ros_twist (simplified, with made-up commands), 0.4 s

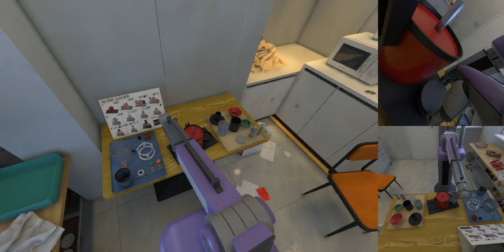R 596 9 785, -8 12 -99, -85 -53 0, 72, tips 15 1 122, 24 88 123, 6 88 123, -8 29 64, -17 31 56. Base. Head -20 49. Camera 30 144 1672, 62 -23 -75, -35 -94 0

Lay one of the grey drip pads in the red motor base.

twist: {linear: {x: -0.003, y: 0.001, z: -0.008}, angular: {x: 0.00, y: 0.00, z: 0.00}}
gripper: {position: 0.057}
thumb: {thumb_x: 0.000, thumb_y: 0.000, thumb_z: 0.000}
index: {index_x: 0.000, index_y: 0.000, index_z: 0.000}
middle: {middle_x: 0.000, middle_y: 0.000, middle_z: 0.000}
ring: {ring_x: 0.000, ring_y: 0.000, ring_z: 0.000}
little: {little_x: 0.000, little_y: 0.000, little_z: 0.000}
cmd_vel: {linear: {x: 0.000, y: 0.000}, angular: {z: 0.000}}
head: {pan: 0.00, tilt: 0.00}
